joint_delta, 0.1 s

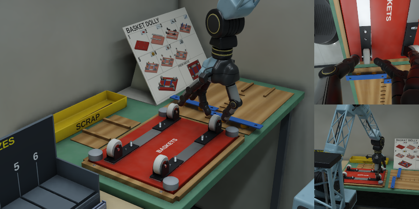R joints 15 25 0 120 1 34 -16, 600 -147 96, 3 0 -100, 100 0 3, 39, tips 0 -33 176, 30 112 166, 0 30 178, -30 114 166. Torso joints 468. Base. Camera -117 961 695, 60 -69 -40, -76 -66 1

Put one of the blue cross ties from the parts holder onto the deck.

R468492426476537535691501t500500500i500510493m500500500r500509492 B500500500
